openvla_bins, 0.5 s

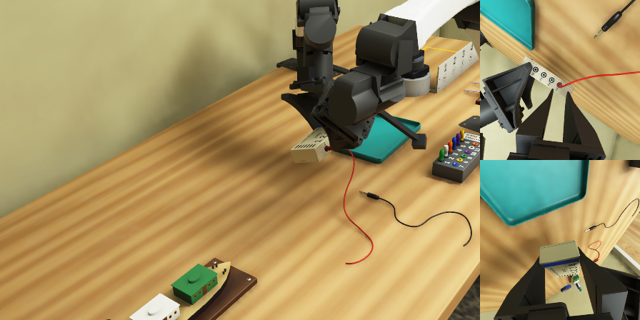R 183 -60 1198, 0 100 -6, 72 -4 -70, 60. L 181 -33 1095, -45 30 84, -41 76 -50, 24. Camera 629, -8 -87 -49

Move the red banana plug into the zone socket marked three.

128 128 128 128 128 128 169 130 138 140 131 120 126 82
